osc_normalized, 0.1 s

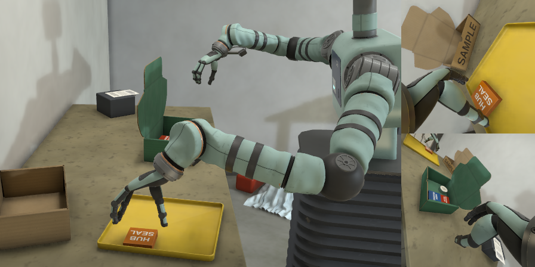R 523 -262 173, 13 12 -98, 71 68 18, 36, tips 13 15 105, 18 64 105, 4 64 105. L 536 518 56, 0 24 -97, -100 -3 0, 81, tips 13 10 103, 18 -88 105, 4 -89 106. Base. Camera 307 1300 537, 13 -93 -34, -99 -15 4

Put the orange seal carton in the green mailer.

[0.000, 0.000, 0.000, 0.000, 0.000, 0.000, 0.12, 0.000, 0.000, 0.000, 0.000, 0.000, 0.000, 0.000, 0.000, 0.000, -0.003, 0.000, -0.027, -0.003, 0.000, 0.016, -1.00, -0.001, -0.034, 0.003, 0.001, 0.014, 0.001, 0.000, 0.013, 0.000, 0.000, 0.000, 0.000]
